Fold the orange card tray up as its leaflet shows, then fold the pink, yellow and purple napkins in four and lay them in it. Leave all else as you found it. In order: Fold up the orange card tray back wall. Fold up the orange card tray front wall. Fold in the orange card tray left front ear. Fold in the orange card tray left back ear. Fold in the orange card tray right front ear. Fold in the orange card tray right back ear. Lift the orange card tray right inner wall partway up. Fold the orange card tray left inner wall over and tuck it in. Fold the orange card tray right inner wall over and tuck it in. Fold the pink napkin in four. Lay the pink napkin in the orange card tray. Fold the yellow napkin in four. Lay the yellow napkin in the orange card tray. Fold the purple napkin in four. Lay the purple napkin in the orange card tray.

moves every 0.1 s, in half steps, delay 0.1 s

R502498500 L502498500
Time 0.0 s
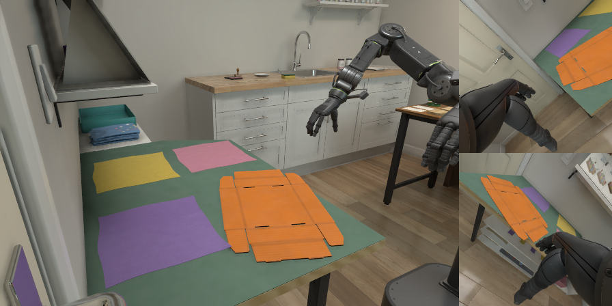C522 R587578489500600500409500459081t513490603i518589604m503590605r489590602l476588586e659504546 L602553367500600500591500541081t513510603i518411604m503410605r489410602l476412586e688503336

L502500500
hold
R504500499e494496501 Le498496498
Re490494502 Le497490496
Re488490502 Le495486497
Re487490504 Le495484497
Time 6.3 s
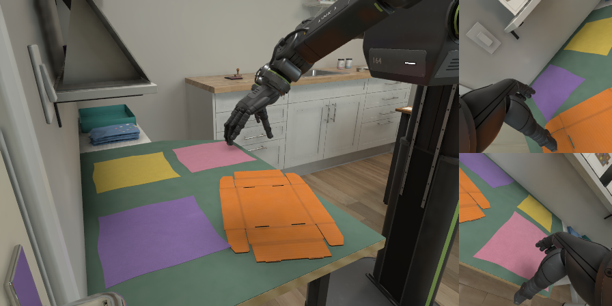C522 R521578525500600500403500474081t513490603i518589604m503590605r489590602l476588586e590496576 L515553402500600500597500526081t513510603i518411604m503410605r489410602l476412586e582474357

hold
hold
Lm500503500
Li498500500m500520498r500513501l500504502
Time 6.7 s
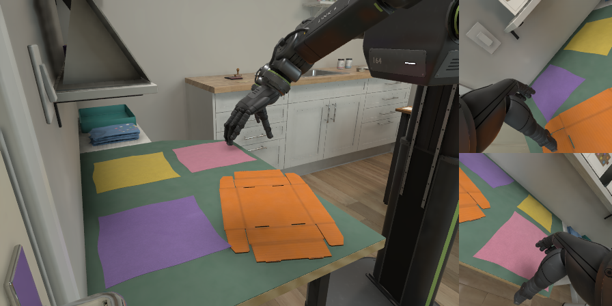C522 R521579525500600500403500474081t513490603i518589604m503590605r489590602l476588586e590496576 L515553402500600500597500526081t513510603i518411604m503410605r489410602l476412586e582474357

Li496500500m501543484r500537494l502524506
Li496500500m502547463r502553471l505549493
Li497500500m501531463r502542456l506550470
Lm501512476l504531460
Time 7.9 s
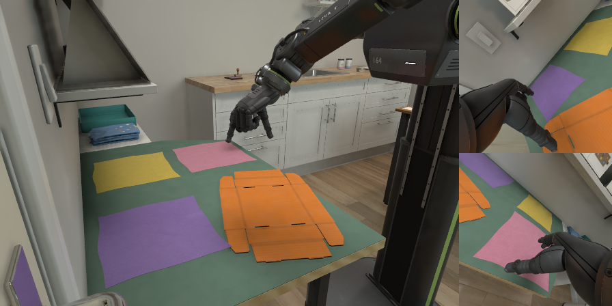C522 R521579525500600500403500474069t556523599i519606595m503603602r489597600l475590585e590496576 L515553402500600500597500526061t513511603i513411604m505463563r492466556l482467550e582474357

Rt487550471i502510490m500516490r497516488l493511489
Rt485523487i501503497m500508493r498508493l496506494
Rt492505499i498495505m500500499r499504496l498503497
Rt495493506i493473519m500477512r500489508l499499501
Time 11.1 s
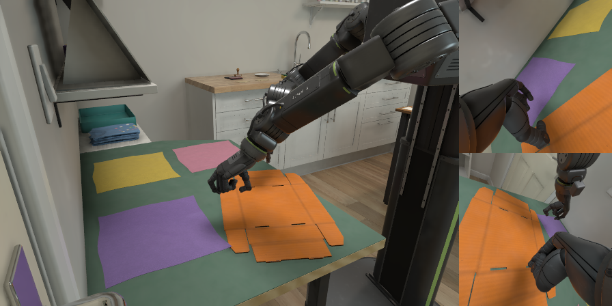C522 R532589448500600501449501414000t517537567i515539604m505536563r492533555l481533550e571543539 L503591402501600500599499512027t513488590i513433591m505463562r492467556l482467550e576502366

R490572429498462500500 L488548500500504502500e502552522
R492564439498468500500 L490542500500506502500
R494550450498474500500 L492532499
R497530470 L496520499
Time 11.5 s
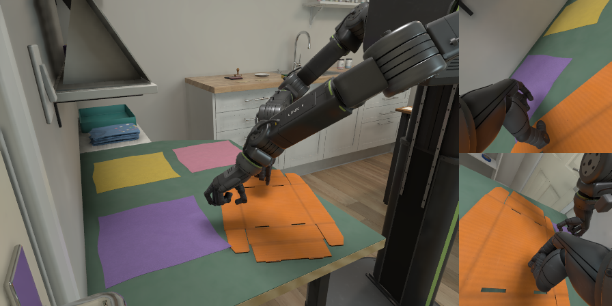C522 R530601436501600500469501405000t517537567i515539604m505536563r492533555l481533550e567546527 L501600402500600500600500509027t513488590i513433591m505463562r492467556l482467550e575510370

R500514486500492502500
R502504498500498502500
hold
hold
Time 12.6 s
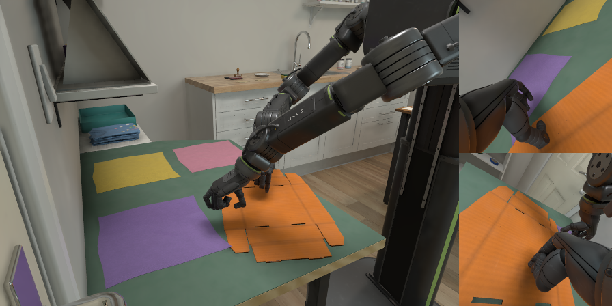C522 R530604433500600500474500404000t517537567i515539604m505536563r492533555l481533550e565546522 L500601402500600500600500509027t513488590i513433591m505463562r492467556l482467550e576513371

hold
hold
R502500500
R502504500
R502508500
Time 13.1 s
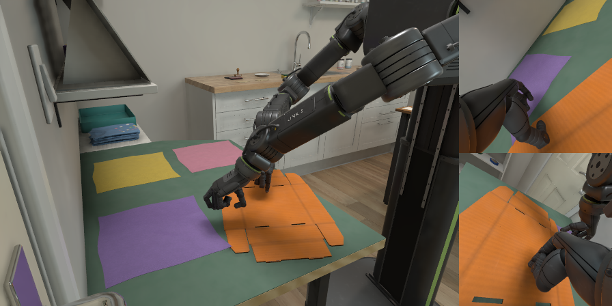C522 R530604433500600500474500404000t517537567i515539604m505536563r492533555l481533550e565546522 L500601402500600500600500509027t513488590i513433591m505463562r492467556l482467550e576513371

R502510500
R502510502
R502510502
R500510500
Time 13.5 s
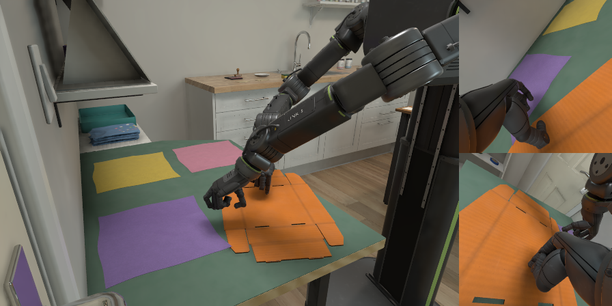C522 R530606433500600500474500404000t517537567i515539604m505536563r492533555l481533550e566547522 L500601402500600500600500509027t513488590i513433591m505463562r492467556l482467550e576513371

R500510500
R502498502
Ri499502501
R502498502
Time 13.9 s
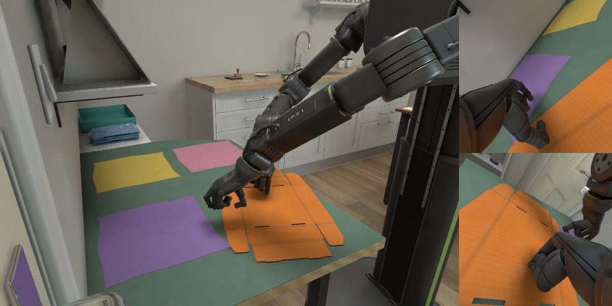C522 R530607433500600500474500404000t517537567i515538604m505536563r492533555l481533550e566547521 L501601402500600500600500509027t513488590i513433591m505463562r492467556l482467550e576513371

Ri499503501
hold
Ri499503501
Ri499503501
R500502500
R500504502
R500506502i499503501
Ri499504501
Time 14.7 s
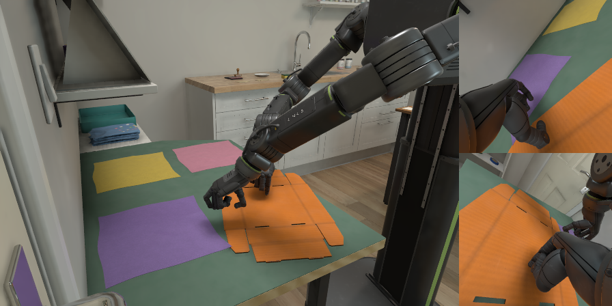C522 R530606433500600500474500404000t517537568i515539604m505536563r492533555l481533550e566547522 L501601402500600500600500509027t513488590i513433591m505463562r492467556l482467550e576513371

hold
R500508502
hold
R503506504500500500500
hold
Ri499506502
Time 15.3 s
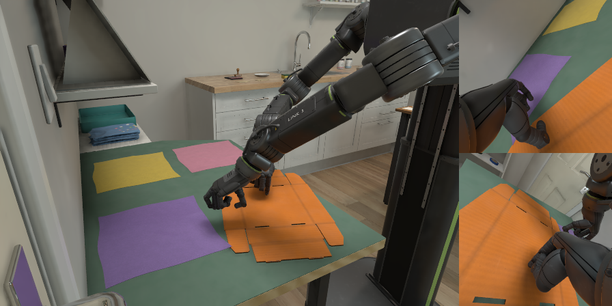C522 R530607433500600500474500404000t517537567i515539604m505536563r492533555l481533550e566547522 L501601402500600500600500509027t513488590i513433591m505463562r492467556l482467550e576513371

hold
Ri499506502
R500508502
Ri499506502
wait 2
L500504502500500498500
L500508502499500496500
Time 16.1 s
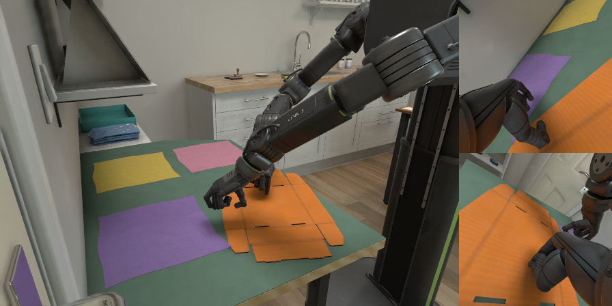C522 R530606433500600499474499404000t517537567i515539604m505536563r492533555l481533550e566547522 L501601402500600500600500509027t513488590i513433591m505463562r492467556l482467550e576513371

Ri498507502 L502510502501500496500
L502510502501500496500
L502510502501500494500e501516508
Ri498508502 L501512504e504520510
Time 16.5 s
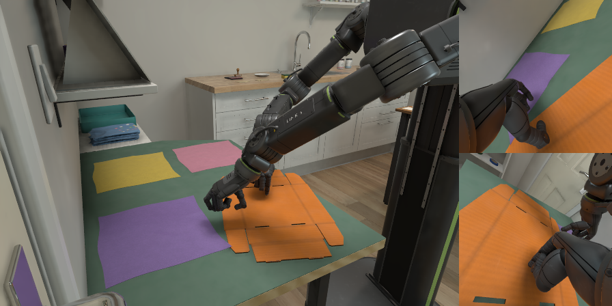C522 R530606433500600499474499404000t517537567i515539604m505536563r492533555l481533550e566547522 L501603402502600501600498509027t513488590i513433591m505463562r492467556l482467550e575514372

L501512504499500494500e504522511
L503512504499502494500e502520512
L500512502e502518512
Ri498509502 L502512502501500496500e504518510
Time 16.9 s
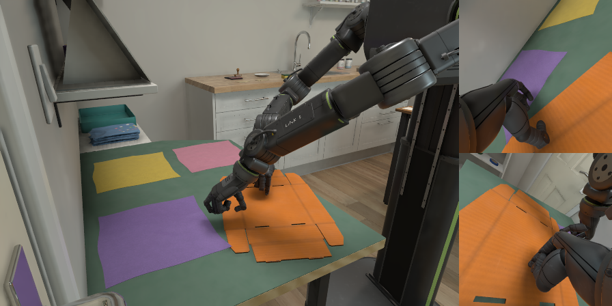C522 R530607433500600499474499404000t517537567i515539604m505536563r492533555l481533550e566547522 L501605403506600500599494508027t513488590i513433591m505463562r492467556l482467550e576517374

L502512500501500496500
L502512500
Ri498510503 L502514500500500498500
L502512502
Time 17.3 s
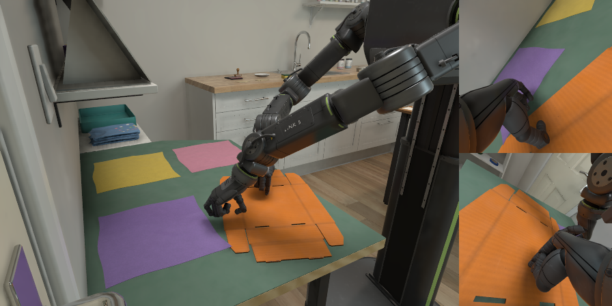C522 R530607433500600499474499404000t517537567i515539604m505536563r492533555l481533550e566547522 L501607403508600501599492508027t513488590i513433591m505463562r492467556l482467550e576519375

L500512500
Ri498509502 L500512500
Ri498508502 L500512500
Ri498509502 L502512500
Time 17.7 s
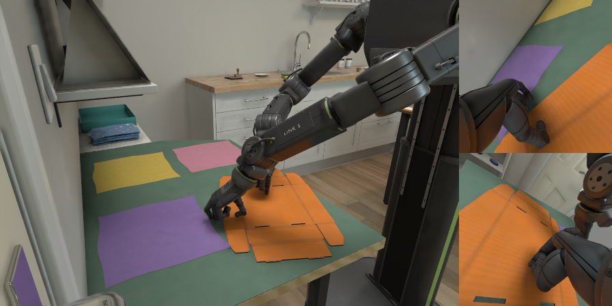C522 R530606433500600499474499404000t517537567i515540604m505536563r492533555l481533550e566547522 L501610403509600501599491508027t513488590i513433591m505463562r492467556l482467550e576521377

L502512502
Ri498510503 L502498502
Ri498508503 Li500499502
hold
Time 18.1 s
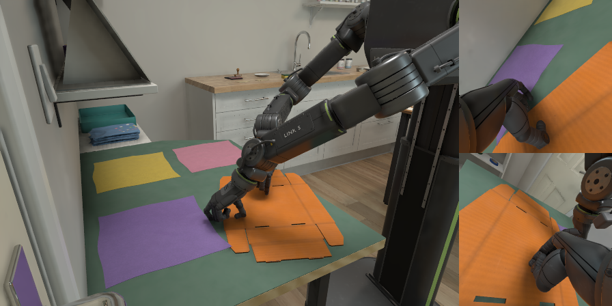C522 R530606433500600499474499404000t517537568i514541604m505536563r492533555l481533550e566547522 L501610403508600501599492508027t513488590i513433590m505463562r492467556l482467550e576522378

Ri498508502
Ri499507502 L502500500
hold
Ri498508502 L504500499
L506500501
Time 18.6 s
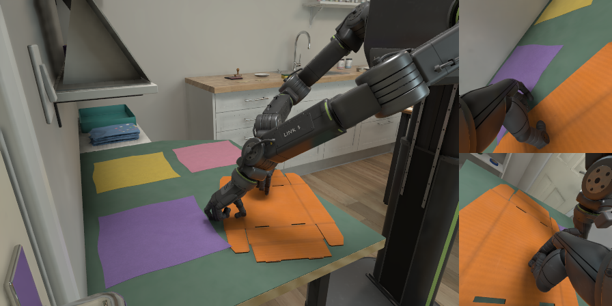C522 R530606433500600499474499404000t517537568i515540604m505536563r492533555l481533550e566547522 L501610403509600501599491508027t513488590i513433591m505463562r492467556l482467550e576522378

Ri498509502 L508500501
Ri498508502 L510502500
Ri498509503 L510502500
Ri498507503 L510500500
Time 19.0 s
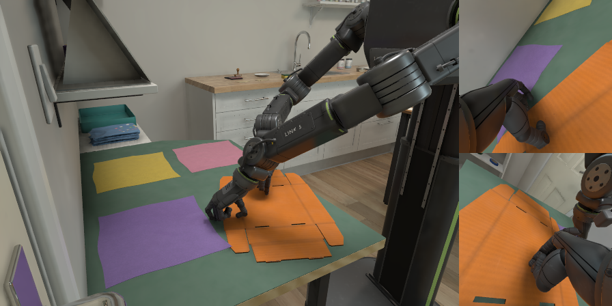C522 R530607433500600499474499404000t517537568i514541604m505536563r492533555l481533550e566547522 L502610403508600501599492508028t513488590i513432592m505463562r492467556l482467550e577521376

Ri499506502 L511500502i500502500
Ri499505501 L510500500
L510500500
L510500500
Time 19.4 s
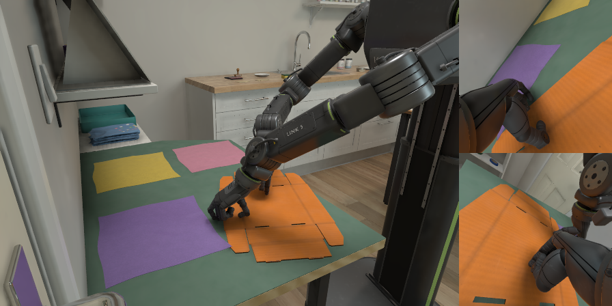C522 R530607433500600499474499404000t517537568i515540604m505536563r492533555l481533550e566547522 L503610403509600501599491508028t513488590i513433592m505463562r492467556l482467550e577521375

R503506504 L511500502
Ri499502501 L511500502i499501500
L511500502
Ri500500501 L510500500
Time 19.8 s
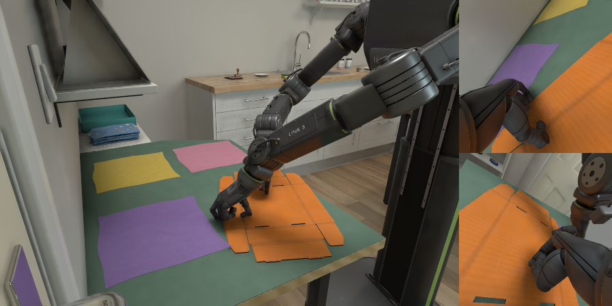C522 R530607433500600499474499404000t517537568i515540604m505536563r492533555l481533550e566547522 L505610403509600501599491508028t513488590i513433591m505463562r492467556l482467550e578521374

Ri500499500 L510500500
Ri500498499 L510502500
R503508504i500498499 L510502500i500503500
Ri500498499 Li500503500
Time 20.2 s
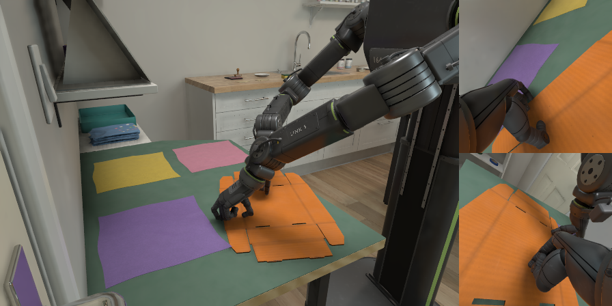C522 R530607433500600499474499404000t517537567i515538603m505536563r492533555l481533550e566547522 L506610403508600501599492508028t513488590i513432591m505463562r492467556l482467550e578521372

Li500503500
Ri500499500 Li500503500
Ri500498500 Li500503500
Li500504500
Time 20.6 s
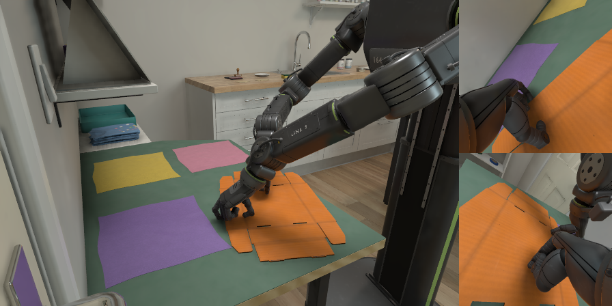C522 R530607433500600499474499404000t517537567i515536603m505536563r492533555l481533550e566547522 L506610403508600501599492508028t513488590i513432591m505463562r492467556l482467550e578521372

R501508504 L504500501500500498500
Ri500502500 L504500501501500494500
L504498501500500490500
Ri499503501 L502500502502500486500
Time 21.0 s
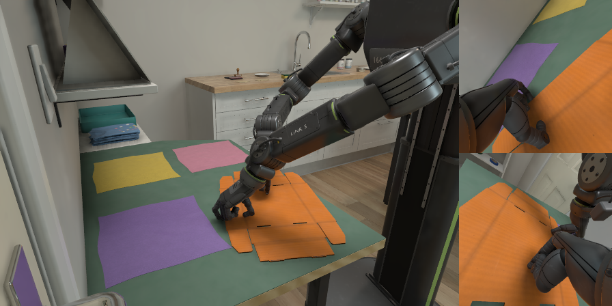C522 R530607433500600499474499404000t517536568i515535603m505536563r492533555l481533550e566547522 L506610403510599501599490508028t513488590i513432591m505463562r492467556l482467550e578520372

Ri499504501 L502500502502500486500i500505500
Ri499505501 L502500502502500486500
Ri499506501 L504500501502500486500
Ri499506502 L504500501502500486500
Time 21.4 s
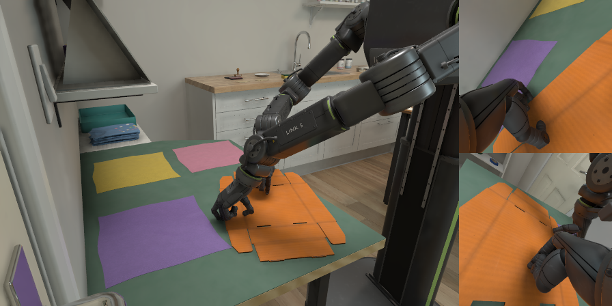C522 R530607433500600499474499404000t517536568i515535603m505536563r492533555l481533550e566547522 L506609403518598502598482508028t513488590i513432591m505463562r492467556l482467550e577520374

Ri499507502 L504502501502500486500i500506500
Ri498508502 L504502501502500486500
L504502501500502486500
Ri498509502 L504500501500502486500
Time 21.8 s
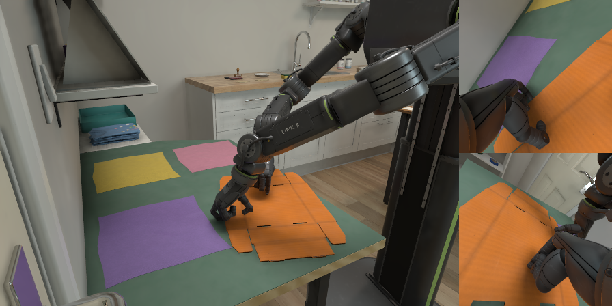C522 R530607433500600499474499404000t517536568i515536603m505536563r492533555l481533550e566547522 L506609403526597502596474508028t513488590i513432591m505463562r492467556l482467550e576520377

L506502501502500486500
Ri498510503 L506502501502500486500i501507500
L506502501502500486500
Ri498511503 L506502501502500486500
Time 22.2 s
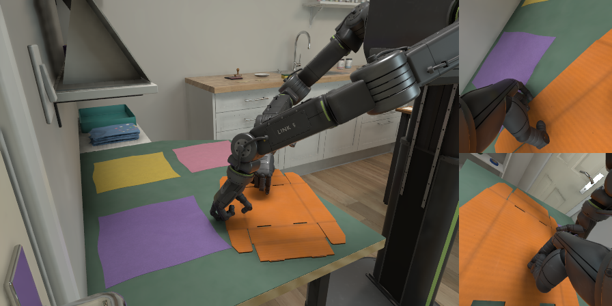C522 R530607434500600499474499404000t517536568i515536603m505536563r492533555l481533550e566547522 L506608403533594503594467508028t513488590i513432591m505463562r492467556l482467550e575521381

L507502503502500488500
Ri498512503
hold
Ri497513503
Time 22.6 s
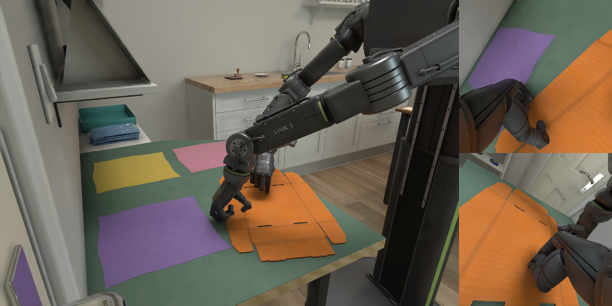C522 R530607434500600499474499404000t517536568i515536603m505536563r492533555l481533550e566547522 L506608403538592503592461508028t513488590i513433592m505463562r492467556l482467550e574522385

Li501507499
Ri497514504
L504500501500500500500
Ri497514504 L506500501
L509500503500502498500i501507499
R500508502i497516504 L509498503
R502506502 L509496503i501508499
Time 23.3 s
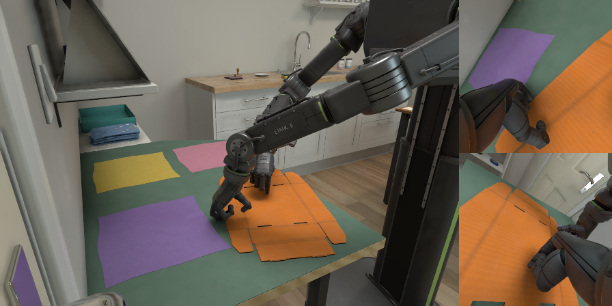C522 R530607433500600499474499404000t517537568i515537603m505536563r492533555l481533550e566547522 L506608403538592503592462508028t513488590i513433592m505463562r492467556l482467550e574522384

L509494503
Ri497515503 L509492503
hold
L506492501
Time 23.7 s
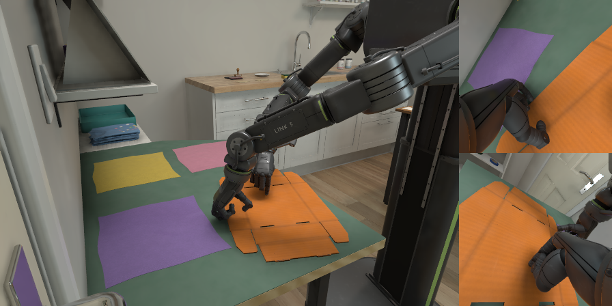C522 R530606434500600499474499404000t517537568i514541605m505536563r492533555l481533550e566547522 L507607403539592503592461507027t513488590i513434592m505463562r492467556l482467550e574521383

L507492503i501506498
L507492503i501505498
L507492503
Li500498500
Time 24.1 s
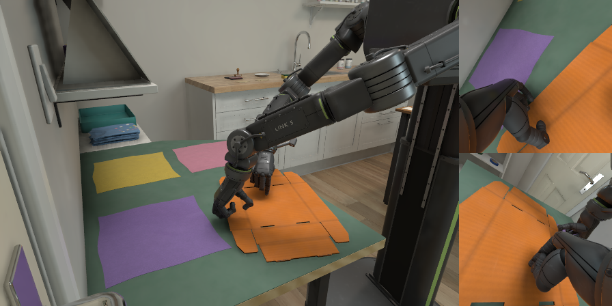C522 R530606434500600499474499404000t517537568i514541605m505536563r492533555l481533550e566547522 L508606404539592503592461507025t513488590i514438591m505463562r492467556l482467550e574520382

Li499495501
L502498498i499495501
hold
Ri498512502
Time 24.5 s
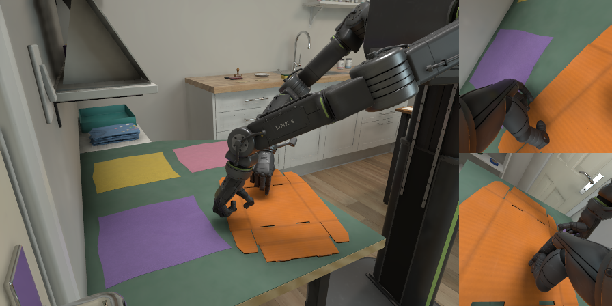C522 R530606434500600499474499404000t517537568i514541605m505536563r492533555l481533550e566547522 L508605404539592503592461507027t513488590i513435591m505463562r492467556l482467550e575520381

L502500500
R500506500502496500500 L502500500500498500500
R500498500502490500500i498511502 L500500500
R503490495500486500500 L498500498500496500500
R508482488496486503500 L495498497500494500500
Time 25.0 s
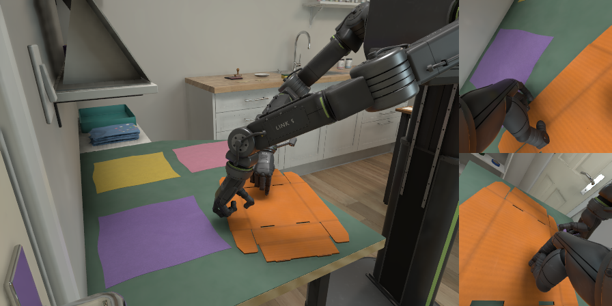C522 R530606434500600500476500403000t517537568i514542605m505536563r492533555l481533550e565546522 L508605404539592503592461508027t513488590i513434591m505463562r492467556l482467550e575520381

R520482476492496503500i500501500 L495498497500492500500
R532488462487512504500i501494499 L498498498500492502500
R543496452483526505500i501493498 L500500498500492502500
R544500448479532508500 L500502498
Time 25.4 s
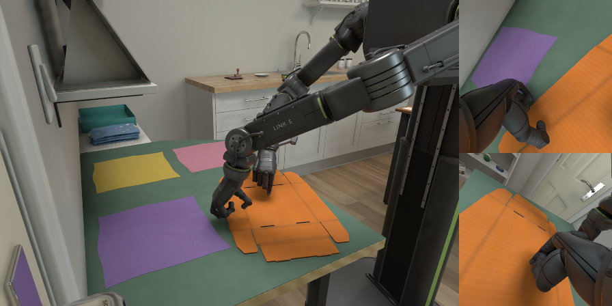C522 R532604430499600496479496402000t517537568i514545606m505536563r492533555l481533550e566547521 L506606403539592505591461511027t513488590i513434591m505463562r492467556l482467550e574520382

R546502446477534508500 L497506496500496500500
R546502446477536508500 L498508498
R540502451481534507500 L500508500
R534500460485528507500i500499500 L502506500
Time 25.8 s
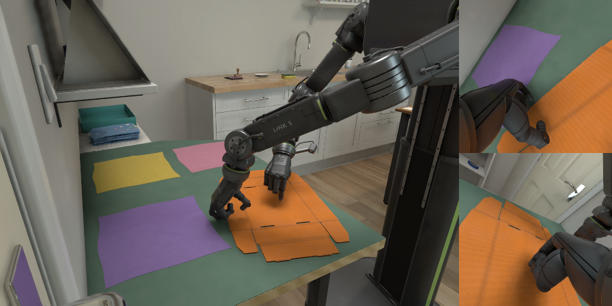C522 R539604420493599485461483410000t517537568i514540605m505536563r492533555l481533550e577556518 L506607403539592506591461514027t513488590i513434591m505463562r492467556l482467550e574521384

R524500472489520506500 L504504499
Ri500499500
Ri500501500
R502500500i500501500 L502500502
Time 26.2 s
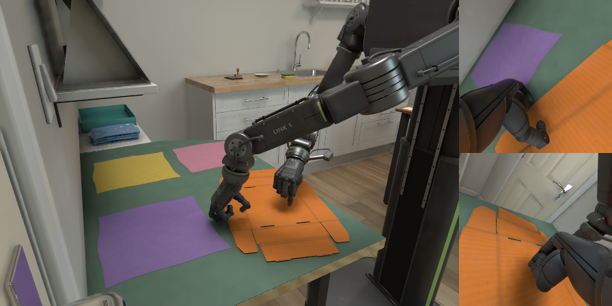C522 R544604414488597479450475417000t517537568i514540604m505536563r492533555l481533550e588562513 L506608403539592506591461514027t513488590i513434591m505463562r492467556l482467550e574522386

hold
hold
Ri500501501
R502500500
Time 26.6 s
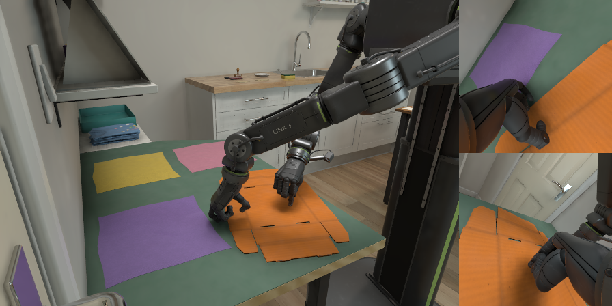C522 R543604414487597478449475418000t517537567i515538604m505536563r492533555l481533550e588562513 L505608403539592506591461514027t513488590i513434591m505463562r492467556l482467550e574523386

R502504500
R502506500 Li500499500
R502508502 Li500499501
R502508502
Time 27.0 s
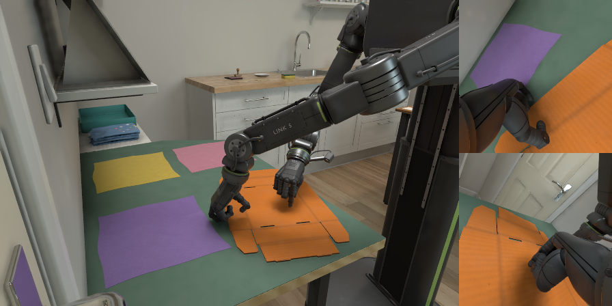C522 R544605414487597478449475418000t517537568i515540604m505536563r492533555l481533550e588562512 L505608403539592506591461514027t513488590i513434591m505463562r492467556l482467550e574523386

R502508502
R502508500
R502508500
R500508500
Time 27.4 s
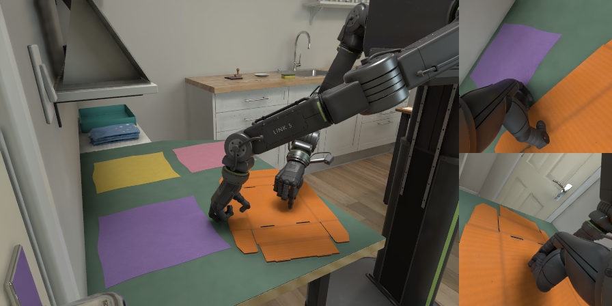C522 R544607414487597478449475418000t517537568i515540604m505536563r492533555l481533550e589562512 L505608403539592506591461514027t513488590i513434592m505463562r492467556l482467550e574523386

R502498500
Ri499501500 Li500499500
L502498500
hold
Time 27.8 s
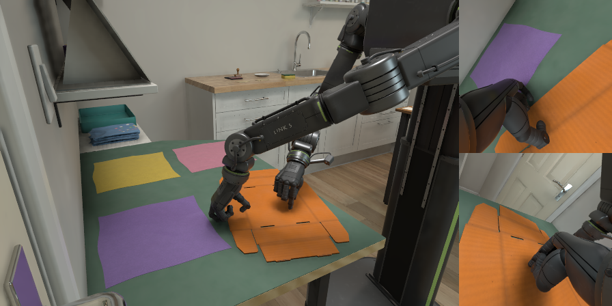C522 R544607414487597478449475418000t517537568i515539604m505536563r492533555l481533550e589562512 L505608403539592506591461514027t513488590i513434592m505463562r492467556l482467550e574523386

Ri499503501
Ri500500501
R500500502
R500506502
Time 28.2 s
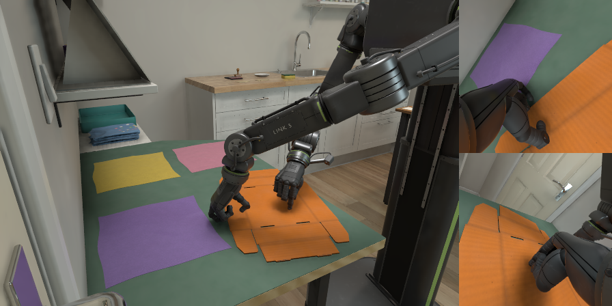C522 R544607414487597478449475418000t517537568i514542605m505536563r492533555l481533550e589562512 L505608403539592506591461514027t513488590i513433591m505463562r492467556l482467550e574523386

R500510502
R502514502 Li499499500
R502514502
Ri500502501 Li500501500
